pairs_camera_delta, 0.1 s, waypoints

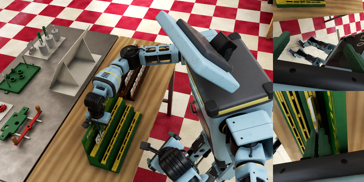R -175 188 1327, 4 69 73, -95 -21 25, 4. L 86 202 955, -10 -1 99, 63 -77 6, 110. Base. Camera 1253, -4 -68 -73

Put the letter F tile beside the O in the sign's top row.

R: position x=+0 y=+2 z=+3 rotation rx=+0.2 ry=-0.2 rz=-0.5 grip=-4 | L: position x=+0 y=+0 z=+0 rotation rx=+0.0 ry=-0.2 rz=-0.4 | base forward=+0 left=+0 turn_left=+0.0
